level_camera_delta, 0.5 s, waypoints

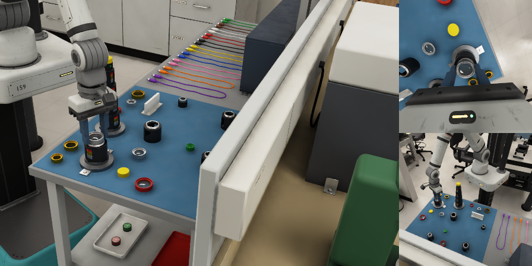R -230 648 1013, 0 100 0, -74 0 -67, 44. Base. Camera 732, 3 52 85, 100 -6 0

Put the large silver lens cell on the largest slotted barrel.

R500502499500500500510 B500500500
